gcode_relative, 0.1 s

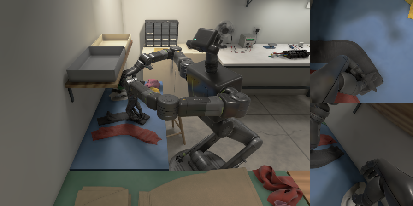R 430 -394 916, 34 7 -94, 92 19 34, 54, tips 15 12 125, 21 81 125, 4 81 125, -12 82 122, -28 83 109. L 423 -138 827, -37 51 -78, -46 63 63, 1, tips 16 -40 123, 21 -56 125, 4 -55 124, -12 -51 122, -27 -53 109. Base. Camera 702 760 1538, -32 -77 -55, -92 39 0

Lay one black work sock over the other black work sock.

T1 G91 G1 X0.0 Y0.0 Z0.0 A0.0 B0.0 C0.0 S54.3
T2 G91 G1 X0.8 Y-0.9 Z1.2 A-0.7 B-0.5 C0.0 S0.0
T2 M100 (thumb) 0.0 7.0 1.0
T2 M100 (index) 0.0 -5.0 0.0
T2 M100 (middle) 0.0 -3.0 1.0
T2 M100 (ring) 0.0 -4.0 0.0
T2 M100 (little) 0.0 -4.0 0.0
